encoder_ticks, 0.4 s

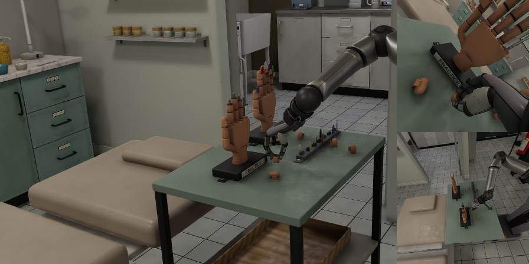R joints 113 41 54 116 -124 -55 87, 509 -75 899, 0 0 -100, 100 4 0, 11, tips 13 29 104, 20 52 105, 5 52 105, -8 34 51. Torso joints 755. Base. Camera -180 1204 1468, 57 -76 -31, -81 -58 -8
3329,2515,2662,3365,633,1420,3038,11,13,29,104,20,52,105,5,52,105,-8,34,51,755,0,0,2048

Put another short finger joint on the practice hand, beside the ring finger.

3456,2521,2736,3334,847,1345,2900,0,14,38,101,19,46,103,5,47,103,-8,34,49,755,0,0,2048
